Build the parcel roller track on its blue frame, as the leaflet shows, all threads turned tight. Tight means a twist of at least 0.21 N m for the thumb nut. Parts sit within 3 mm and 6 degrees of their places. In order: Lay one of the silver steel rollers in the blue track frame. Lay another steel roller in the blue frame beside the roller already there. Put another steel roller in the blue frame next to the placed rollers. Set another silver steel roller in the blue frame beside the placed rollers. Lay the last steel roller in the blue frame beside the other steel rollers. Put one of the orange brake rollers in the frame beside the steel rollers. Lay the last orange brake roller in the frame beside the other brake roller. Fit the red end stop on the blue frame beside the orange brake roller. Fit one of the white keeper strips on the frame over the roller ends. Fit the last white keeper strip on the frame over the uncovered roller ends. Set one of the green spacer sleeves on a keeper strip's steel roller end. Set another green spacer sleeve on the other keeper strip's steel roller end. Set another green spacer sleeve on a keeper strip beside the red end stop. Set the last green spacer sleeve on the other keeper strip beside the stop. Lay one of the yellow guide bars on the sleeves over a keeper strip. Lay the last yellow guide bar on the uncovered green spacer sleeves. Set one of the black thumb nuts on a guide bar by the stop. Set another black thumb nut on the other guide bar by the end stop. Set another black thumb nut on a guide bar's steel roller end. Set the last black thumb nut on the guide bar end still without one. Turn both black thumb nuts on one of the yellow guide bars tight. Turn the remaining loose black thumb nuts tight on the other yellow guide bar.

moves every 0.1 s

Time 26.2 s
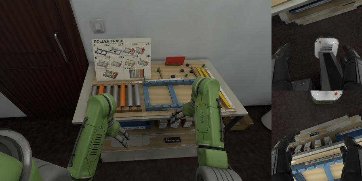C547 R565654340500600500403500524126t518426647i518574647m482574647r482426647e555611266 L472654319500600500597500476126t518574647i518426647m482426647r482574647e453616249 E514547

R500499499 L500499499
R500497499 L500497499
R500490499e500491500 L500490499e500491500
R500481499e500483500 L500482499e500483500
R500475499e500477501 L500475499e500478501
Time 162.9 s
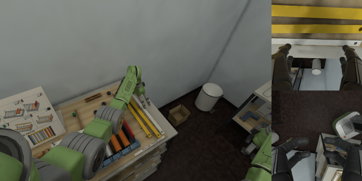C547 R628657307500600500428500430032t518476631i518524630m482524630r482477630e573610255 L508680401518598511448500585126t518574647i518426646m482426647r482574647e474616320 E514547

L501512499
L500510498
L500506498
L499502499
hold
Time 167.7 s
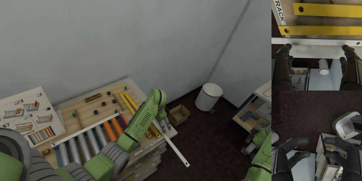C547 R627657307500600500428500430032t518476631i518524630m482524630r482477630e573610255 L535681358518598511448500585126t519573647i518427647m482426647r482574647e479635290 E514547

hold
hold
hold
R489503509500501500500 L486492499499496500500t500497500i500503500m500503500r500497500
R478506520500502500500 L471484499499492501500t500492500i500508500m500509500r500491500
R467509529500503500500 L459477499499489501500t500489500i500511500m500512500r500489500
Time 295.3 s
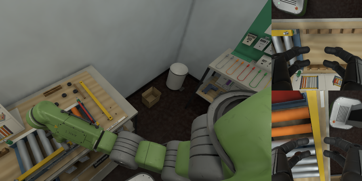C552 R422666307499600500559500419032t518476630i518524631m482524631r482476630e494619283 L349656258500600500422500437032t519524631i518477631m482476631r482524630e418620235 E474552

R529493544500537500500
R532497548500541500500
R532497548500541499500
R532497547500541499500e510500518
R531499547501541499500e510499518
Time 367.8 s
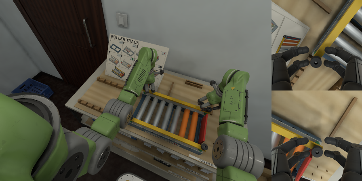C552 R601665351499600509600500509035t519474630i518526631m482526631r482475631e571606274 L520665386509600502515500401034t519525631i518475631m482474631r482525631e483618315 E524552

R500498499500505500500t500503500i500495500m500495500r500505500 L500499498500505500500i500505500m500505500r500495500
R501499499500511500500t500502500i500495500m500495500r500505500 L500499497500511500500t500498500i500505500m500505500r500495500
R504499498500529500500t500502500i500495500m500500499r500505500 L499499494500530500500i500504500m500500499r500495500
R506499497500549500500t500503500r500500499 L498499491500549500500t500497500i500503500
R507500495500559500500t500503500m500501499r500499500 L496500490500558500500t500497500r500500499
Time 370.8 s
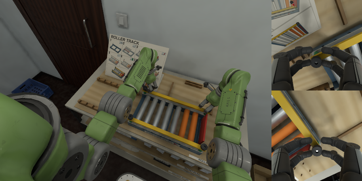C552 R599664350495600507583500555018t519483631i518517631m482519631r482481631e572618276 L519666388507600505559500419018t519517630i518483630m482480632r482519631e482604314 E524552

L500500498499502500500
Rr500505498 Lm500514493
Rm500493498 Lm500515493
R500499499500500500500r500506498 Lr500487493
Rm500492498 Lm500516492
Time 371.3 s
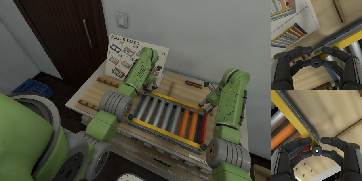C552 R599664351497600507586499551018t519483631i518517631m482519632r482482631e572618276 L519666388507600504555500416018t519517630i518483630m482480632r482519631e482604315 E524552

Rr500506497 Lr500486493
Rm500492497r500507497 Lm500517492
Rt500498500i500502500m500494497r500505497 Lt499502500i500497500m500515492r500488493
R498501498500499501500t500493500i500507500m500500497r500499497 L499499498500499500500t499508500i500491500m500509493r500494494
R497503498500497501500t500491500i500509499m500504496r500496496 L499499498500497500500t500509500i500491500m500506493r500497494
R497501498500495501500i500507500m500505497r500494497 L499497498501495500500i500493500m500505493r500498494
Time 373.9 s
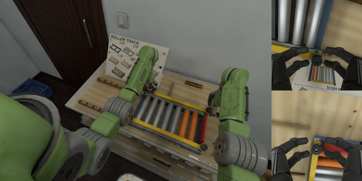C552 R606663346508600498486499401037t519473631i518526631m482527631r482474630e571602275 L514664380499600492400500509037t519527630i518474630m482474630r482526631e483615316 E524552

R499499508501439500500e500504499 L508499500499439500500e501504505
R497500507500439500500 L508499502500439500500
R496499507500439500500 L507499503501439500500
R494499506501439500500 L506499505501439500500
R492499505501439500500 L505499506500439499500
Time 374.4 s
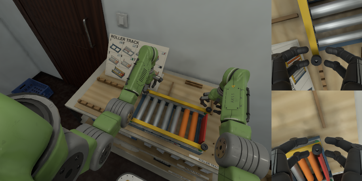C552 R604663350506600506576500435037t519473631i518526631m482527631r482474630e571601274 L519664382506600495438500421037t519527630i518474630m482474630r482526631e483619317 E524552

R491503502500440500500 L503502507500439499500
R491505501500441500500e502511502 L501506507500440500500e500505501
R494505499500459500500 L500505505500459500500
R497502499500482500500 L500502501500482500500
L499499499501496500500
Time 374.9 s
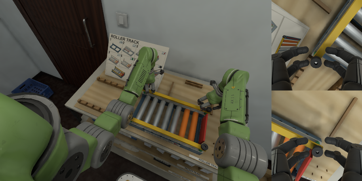C552 R601664351499600508599500510037t519473631i518526631m482527631r482474630e571603274 L520665386508600501515499401037t519527630i518474630m482474630r482526631e483622317 E524552

L499499498
hold
hold
R501500499501502500500t500505500i500495500m500496500r500504500 L500499499500502500500t500493500i500504500m500504500r500496500
R501500499501504500500t500506500m500495500r500505500 L500499499500504500500i500505500m500505500r500495500
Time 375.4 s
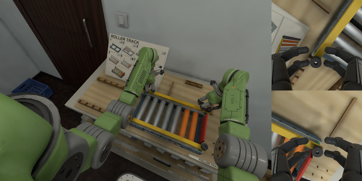C552 R601664351499600509600500509035t519474631i518525631m482526631r482474630e571603274 L520665386508600501514500401035t519525630i518474630m482474630r482526631e483622316 E524552

R501500498501506500500i500495500m500495500 L500499499500506499500i500505500r500495500
R502499498500511500500i500495500m500495500r500505500 L500499497500511499500i500505500m500505500r500495500
R504499498500529500500t500501500i500495500m500495500r500505500 L499499494500529500500i500505500m500505500r500495500
R507499497500548500500t500502500m500495500 L498499491500548500500t500499500m500499500
R507500495500558500500t500503500i500498500m500501500r500499500 L496499490500558500500t500498500m500499500r500500499
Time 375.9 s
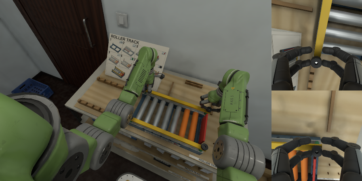C552 R604664350504600508590500457021t519480631i518517631m482520631r482480631e571605274 L519665383508600496462500407021t519519630i518482630m482478631r482520631e483621317 E524552

R507500493500561500500t500500499i500497499m500497498r500503499 L495499491500561500500t500500499i500503499m500505498r500496498
R505500492500561500500t500505497i500490495m500489495r500511495 L494499493500562500500t500495497i500511495m500515494r500487494
R504500492500561500500t500509494i500483490m500480490r500519490 L492500494500561500500t500490494i500519489m500523488r500478488
R503500491500561500500t500511494i500483489m500479488r500522488 L491499496500561500500t500488493i500519487m500525485r500475485
R501499490500561499500t500505497i500491495m500481490r500520489 L491499498500561500500t500494497i500509494m500522488r500478487
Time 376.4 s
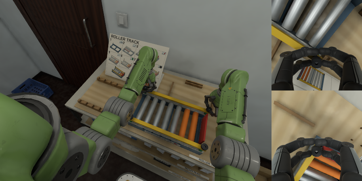C552 R606665347509600500502500400000t519489625i518503622m482519630r482480630e571609275 L516666380501600491400500493000t519510625i518497622m482480630r482520631e483616316 E524552

R499499490500561499500t500494505i500514508m500498501r500504500 L491499500500561500500t500507505i500486508m500503500r500497500
R498500490500561500500r500505500 L492499502500561500500t500507505m500504500
R496500491500561500500m500497500 L493499504500561500500t500506505r500496500
R494500492499561500500r500506498 L494500505500561500500m500505499r500495499
R493501493499561501500m500496499r500507498 L495500506501562500500m500506499r500494499
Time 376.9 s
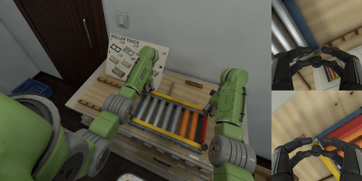C552 R604664343505600492411501454017t519483631i518516630m482519631r482479632e571612276 L511665383493600495449500586017t519517631i518484630m482480632r482520632e483610316 E524552

R492501495500561501500m500496499 L497500507501561500500m500507498r500493498
R491501496500561500500m500495499r500508498 L500500507500561500500
R491501498500560500500m500495498r500508497 L502500507500561501500m500508497r500492497e501488500
R491501501500561501500m500494498r500508497 L504500507500561500500e501486499
R491501502500561501500r500508496 L506500506500561500500m500509497r500491497
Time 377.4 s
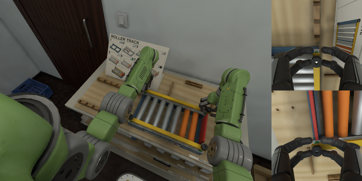C552 R600665343496600492413501550017t519483631i518517630m482519632r482481632e572616277 L511666387492600503545500590018t519517631i518483630m482480632r482520632e483606315 E524552

R493501504500561501500m500493498r500509496 L507500504501561500500r500491496
R494501505500561501500m500493497e502507501 L509500503501561500500m500510496
R496501506500561501500m500492497r500510496 L509500501500561500500r500490496
R498501507500561501500e502504501 L510500499500561499500m500511496e500502501
R500501507500560501500m500491497r500510495 L510500497500561499500m500511495r500489495
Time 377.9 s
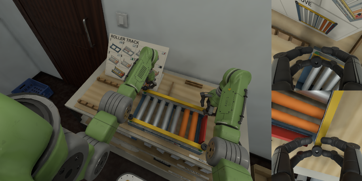C552 R597664347491600501517501599017t519483631i518517630m482520631r482481632e573620277 L515665390501600509599500489018t519517631i518483630m482480632r482520632e482603314 E524552

R502501506500560500500m500491496e501504500 L509500495500561500500e500503501
R504500506500561500500m500490496r500511495e501502500 L508500493500561500500m500512495r500489495e500501502
R505500505501557500500 L507500492500557499500m500512494r500488494
R503500502501536500500m500489496r500511494 L504500493500536499500m500513494
R501500500501514500500r500512494 L501500496500514500500r500488494
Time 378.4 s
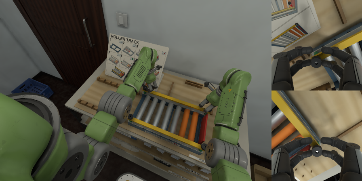C552 R599664350495600508586500551017t519483631i518517630m482520631r482481632e572622277 L519665388507600505555500417018t519517631i518483630m482480632r482519631e482603314 E524552

R499500499m500488495 Lm500514493r500488494
Rr500512493 Lr500487494
Rt500496500i500504500m500491495r500509494 Lt500503499i500496500m500512493r500491494
R499500498500499500500t500491500i500509500m500497496r500503494 L500499498500498499500t500509500i500491501m500505494r500497495
R499499498500497500500t500491500i500509500m500499496r500501494 L499499498500497499500i500491500m500504494r500499495
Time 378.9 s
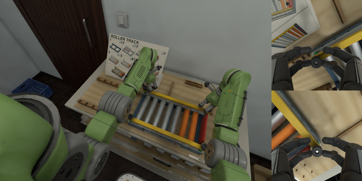C552 R599665350495600508586500551029t519477631i518522631m482520630r482481629e572622276 L519666388507600505555500416028t519523631i518478631m482479630r482519630e482603314 E524552

R498497498500496500500m500500497r500500496 L499497499500495500500m500503495r500500496
R498495498500491500500m500501498r500499498 L499494499500490500500i500497500m500502497r500501498
R496494495500472500500m500502499r500497500 L497492501500471500500m500501498r500501499
R495494493500452500500m500503501r500494503 L494494502500451500500m500499499r500504501
R496496491500441500500m500505503r500494504 L492497503500441500500m500498501r500505503
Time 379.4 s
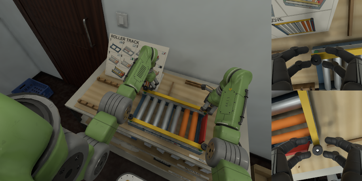C552 R598663349492600504550500586037t519473631i518526631m482523628r482477628e572620277 L517663389504600508589500454036t519526631i518474631m482480627r482522628e482604314 E524552

R497498491500439500500 L491499502500439500500m500495503r500505503
R498500491500439500500 L491499500500439500500m500495504
R500499490500439500500 L491500498500439500500m500496503
R502499490500439500500 L491500496500439500500
R504499491500439500500 L491499494500439501500
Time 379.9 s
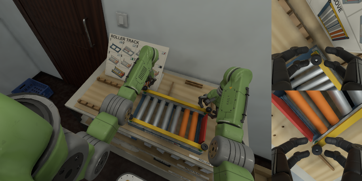C552 R598663344492600495445500584037t519473631i518526631m482526630r482474630e572615277 L512664389495600507580500560036t519526631i518474631m482474631r482526630e482608314 E524552

R505500492499439500500 L493498492500439501500m500499500
R507499493499438500500 L495499491500439500500
R508499495500438500500 L497500490500439500500
R508499497500439500500 L499500490500439500500
R508499500500439500500e498486500 L501499490500439500500e502504504
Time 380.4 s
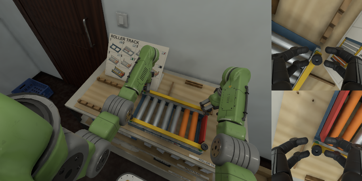C552 R602663342501600491401500487037t519473631i518526631m482526630r482474630e572609276 L511664384492600499482500598036t519526631i518474631m482474631r482526630e483611315 E524552

R508499502500439500500e499486499 L502499490500439500500
R507499503501439500500 L504499491500439500500
R506500504501439500500 L506500492499439500500
R505498506500439499500 L507499494499439500500
R503499507500439499500 L508499496500439500500
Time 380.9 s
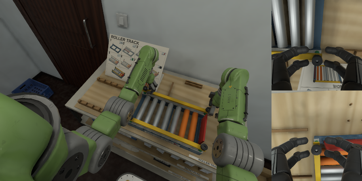C552 R606663345509600497468500405037t519473631i518526631m482526630r482474630e571605275 L514665381497600491404500527036t519526631i518474631m482473631r482526630e483616317 E524552

R501500508500439500500 L508499498500439500500
R499499508501440500500 L508499500500439500500
R497498507501440500500 L508499502500439500500
R495499506500439500500 L507499503500439500500
R494499505500439500500e502502501 L505499505500439500500e500506502
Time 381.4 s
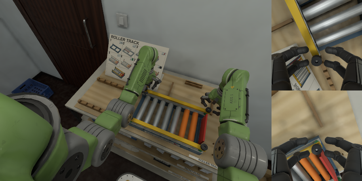C552 R605664349507600506562500422037t519473631i518526631m482526630r482474630e570603274 L518665382505600493426499433036t519526631i518474631m482473631r482526630e484621318 E524552

R492500504500439500500e502503501 L504500506501439500500e500507500
R491503502500439500500e502501501 L502503507501439500500e500505499
R491505501500443500500 L501505507501443499500
R495504500501463500500e502504502 L500504504500464499500e499502499
R498502499e502506502 L500501501500486500500
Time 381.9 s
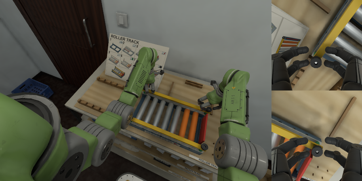C552 R601665351499600509600500509037t519473631i518526631m482526630r482474630e571603274 L520666386509600501514500401036t519526631i518474631m482473631r482526630e483623317 E524552

R500500498500498500500e502503502
hold
hold
R499499499500502501500t500505500i500497500m500497500r500503500 L499499498501502500500t500497500i500503500m500503500r500498501
R499499499500504501500t500507500i500495500m500495500r500505500 L499499498501504500500t500495500i500505500m500505500r500496501
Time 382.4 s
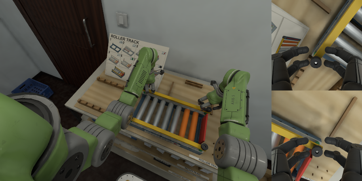C552 R601665351499600509600501508033t519476631i518525631m482525630r482475630e571604274 L520665386509600502513500401033t519525631i518475631m482475631r482526631e483623317 E524552

R500499499500506500500i500495500 L499499498500506500500i500505500m500505500r500495500
R501499499500511500500i500495500m500495500r500505500 L499499497500511500500t500497500i500505500m500505500r500495500
R504499498500529500500i500495500m500495500r500505500 L498499494500528500500t500498500i500505500m500502500r500495500
R507499497500548500500t500501500i500496500m500500501e501502502 L498500491500547500500t500498500m500500499r500495500e500500503
R507499495500558500500t500502500m500501500r500500501e500507503 L497500490500557500500t500497500m500499500
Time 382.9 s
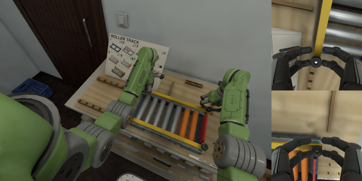C552 R604664351503600508590501457021t519481631i518518631m482521631r482481631e571604274 L519665383508600497463501407022t519520631i518482631m482477631r482519631e483622317 E524552

R507500494500561500500t500500499i500497499m500496498r500503499 L496499491500559500500t500499500m500501500r500499500
R506500492500561500500t500501498i500496498m500493497r500506497 L494499493499559500500t500497497i500507496m500509496r500492496
R505500491499561500500i500496498 L492500494499559500500t500492494i500516491m500519491r500483490
R503500491499561500500 L491500496500559500500t500487491i500521486m500525485r500476484
R501500490500561499500t500501500i500498499m500494498r500508497 L492499498500559500500t500491495i500514492m500523488r500478487
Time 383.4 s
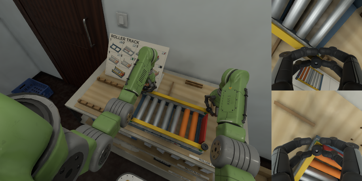C552 R606664347508600500502500400016t519482629i518514629m482520630r482480631e571609275 L516666380502600491401500488000t519510625i518497622m482479630r482519630e483619317 E524552

R499500489500561499500t500501500i500498499m500492497 L492499499500559500500t499498500i500503500m500520490r500480489
R498500490500561500500i500498498r500509496 L492499501500559500500t500507505i500486508m500504500r500498500
R496500491500561500500t500502499i500497499m500491496r500511496 L493499503500559500500t500507505i500486508m500505501
R494500491500561500500i500497499r500511495 L494499504500559500500m500506500r500497500
R493500492499561501500t500502499i500497499m500490495r500512495 L495499505500559500500
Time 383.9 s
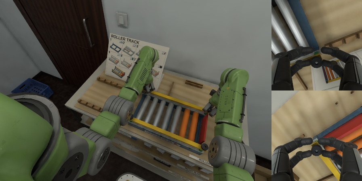C552 R604664343505600493411501454010t519484628i518510627m482519631r482479631e571612276 L511665382493600494442501581016t519517630i518484630m482480632r482520631e483613316 E524552

R492500494499560501500t500502499i500497499m500489494r500513494 L496500506500559500500m500507499r500495499
R491500496500561500500t500499503i500507504m500498500r500504500 L498500506501560500500m500507498r500494498
R491500497500561500500t500498503m500497500r500505499 L500500507501559500500m500508498r500493498
R491500499500561501500 L502500506500559500500
R491501502500560501500m500496499r500505499 L505500506500559500500m500509497r500492498
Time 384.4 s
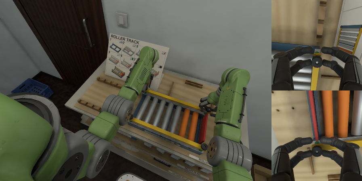C552 R599664342496600492413501550016t519483631i518516630m482519631r482481631e572616277 L510665387492600502534501594018t519517630i518483631m482481632r482521632e483611315 E524552

R493501505500560501500m500496499r500505499 L507501505501559500500r500491497
R495501507500561501500m500495499 L508501504501559500500r500490497
R497501507500561501500r500505499 L509500502500559500500m500509496r500489496
R499501507500561500500m500495499r500506499 L510501500500559500500
R501501507500561500500 L510501498500559500500r500488495
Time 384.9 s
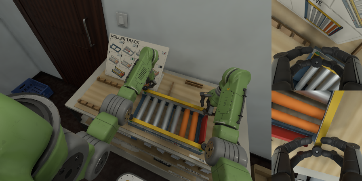C552 R597664347492600500506501600018t519483631i518517631m482519631r482481631e573621278 L514665390498600509599501516018t519517630i518483631m482481632r482521632e483608314 E524552

R503501506501561501500m500494498 L510500496500559500500m500510495r500488495
R505501505501561501500r500506498 L509500494500559500500r500487494
R506501504500557500500m500493498 L508500493500555499500r500487494
R504501501500536500500r500506498 L505500494500536499500m500511494r500487494
R501501499501514500500m500492497r500507497 Lm500512494r500487494
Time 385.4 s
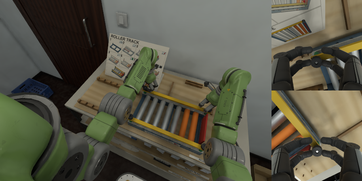C552 R599664350496600507586500551018t519483631i518517631m482519632r482482631e573624278 L519666388506600507569500428018t519517630i518483631m482480632r482519632e482606313 E524552

Lm500513494
Lr500486493
R500499498500500500500m500491496 Lm500514493
Lm500515493
Rm500490496
Rr500508496 Lm500516492r500485492
Rt500498500i500502500m500492495r500506496 Lt500502500i500497500m500514492r500488492
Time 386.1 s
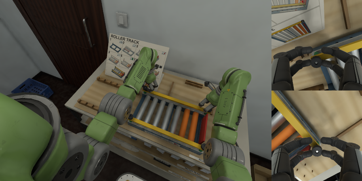C552 R599664350496600507587500549018t519483631i518517631m482519632r482482632e573624278 L518666388506600506569500428018t519517630i518483631m482480631r482519631e482606313 E524552

R499500498500498500500t500493500i500508500m500498496r500500496 L499500497500499500500t500508500i500492500m500508493r500494493
R499501497500497501500t500491500i500509500m500501496r500497496 L499499498500498500500t500509501i500491500m500505494r500496494
R498499497500496501500m500503497r500495497 L499497498500496500500t500507500m500504494r500498494
R498496497501493500500i500504500m500504499r500494500 L498494498500493500500m500503496r500499496
R497494495501476500500m500505501r500495502 L496493499500477500500m500502497r500500498
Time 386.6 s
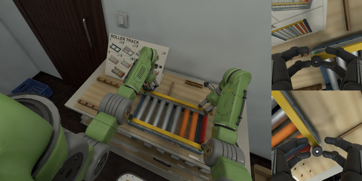C552 R599664350495600507581500558036t519474631i518526631m482522628r482477628e572625277 L518665388506600507575500434036t519527630i518474631m482480627r482520626e482606313 E524552

R495494493500455500500m500505502r500496503 L494494501500457500500m500501499r500501500
R495496492500442500500m500504502 L493496502500446500500m500497502r500504503
R496498491500439500500 L492498502501443500500m500494504r500506504
R498499490500439500500m500501501 L492500500500443500500m500494504r500506504
R499499490500438500500 L491500497500443500500
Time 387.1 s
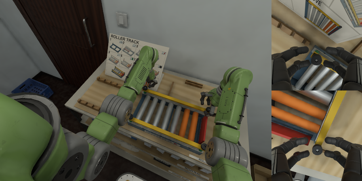C552 R597663346491600499490500600037t519474631i518526631m482526630r482474631e573621278 L514664389498600508596500526037t519527630i518474631m482475630r482525630e482609314 E524552

R501499490500438500500 L492498496500443501500
R503499490500439500500 L492499493500443501500m500499500
R506498492500439500500 L494499492500443500500m500499500
R507499493500439499500 L495500491500443500500
R508499495500439499500 L497499492500443500500
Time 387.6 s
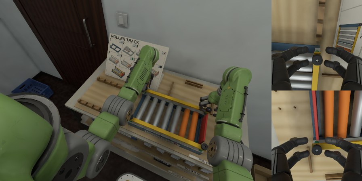C552 R600663342497600492406500535037t519474631i518526631m482527630r482474631e572616277 L510664386491600502526500597037t519527630i518474631m482474631r482526631e483611315 E524552

R508500497500438500500 L499499491500443500500
R508499499500439500500 L500499490500443500500
R508499501500439500500 L502499491500443500500
R507499503500439499500 L504499492500443500500
R506499504500439500500 L505499492499443500500
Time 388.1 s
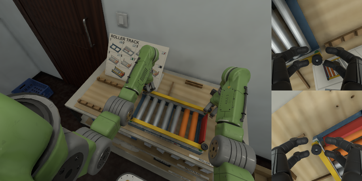C552 R604663343506600494427500431037t519474631i518526631m482527631r482474631e571612276 L512664382494600494430500571037t519527630i518474631m482474631r482526631e483614316 E524552

R505499506500439500500e499492499 L506499493499444500500
R504499507501439500500e500490498 L507499495500444500500
R501499507501439500500e499494498 L507500497500443500500e501505502
R499499507501439500500 L508499499500443500500
R498498508501439499500 L508499500500443500500
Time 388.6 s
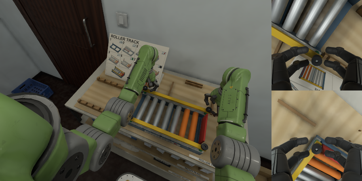C552 R606662348508600503530500405037t519474631i518526631m482527631r482474631e571609275 L516664381502600491403500476037t519527630i518474631m482474631r482526631e483618317 E524552

R496500507500439500500 L507500502500443500500
R494500506500439500500 L506499504500443499500
R492499504500439500500 L505499505500443500500
R491502502500439500500 L504502506500443500500
R491505501501440500500 L502505506501444500500
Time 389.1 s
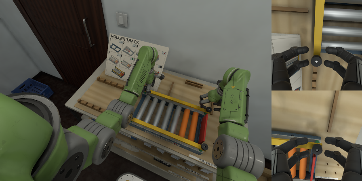C552 R602663351501600508599500485037t519474631i518526631m482527631r482474631e571605274 L520665384508600497472500404037t519527630i518474631m482474631r482526631e483623318 E524552

R494505500501459500500 L501505504501461500500
R497502499500483500500
L499499499500497499500
hold
L499499499500500500500
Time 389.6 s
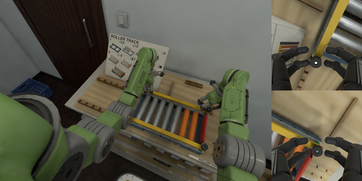C552 R601664351499600508599500511037t519474631i518526631m482527631r482474631e571605274 L520666385509600500496500400037t519527630i518474631m482474631r482526631e483625317 E524552

hold
Rt500502500i500498500m500498500r500502500 Lt500498500i500502500m500502500r500498500
R500499498501501500500t500505500i500495500m500495500r500505500 L500499498500501500500t500495500i500505500m500505500r500495500
R500500499501503500500t500505500i500495500 L500499498500503501500i500505500
R500500499500505500500i500495500m500495500r500505500 L500499498500505501500t500496500i500505500m500505500r500495500
